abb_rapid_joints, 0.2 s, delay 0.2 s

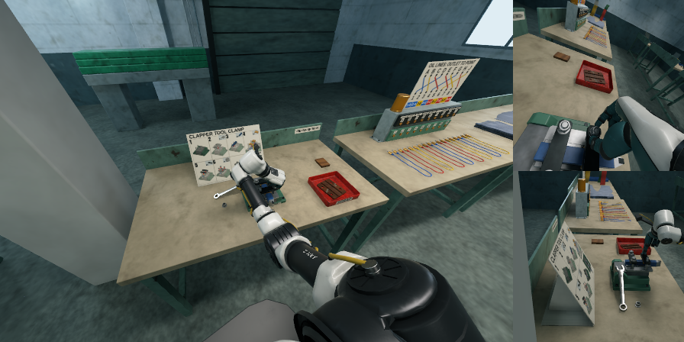R joints 35 10 69 -33 -106 110, 510 -431 993, 20 -12 -97, -50 -87 0, 8, tips 15 31 124, 15 64 126, 6 45 62, -10 43 56, -22 41 51. Torso joints 456. Base. Camera 65 -49 1568, 64 -41 -65, -53 -85 0
MoveAbsJ [34.6,9.8,69.3,-32.5,-106.3,109.7], vmax, fine, tool0;
g_MoveTo 8.1;
Set_thumb [14.9,31.3,123.8];
Set_index [15.4,64.3,125.8];
Set_middle [6.4,44.7,62.2];
Set_ring [-10.4,42.5,56.0];
Set_little [-21.8,41.4,50.8];
Set_torso [456.1];
Set_base [0.0,0.0,0.0];

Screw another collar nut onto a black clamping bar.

MoveAbsJ [19.2,20.5,93.6,-9.3,-87.9,65.5], vmax, fine, tool0;
g_MoveTo 15.8;
Set_thumb [14.9,25.3,123.8];
Set_index [15.4,68.3,124.8];
Set_middle [6.4,45.7,69.7];
Set_ring [-10.4,41.9,61.5];
Set_little [-21.9,40.2,55.2];
Set_base [0.0,0.2,0.0];
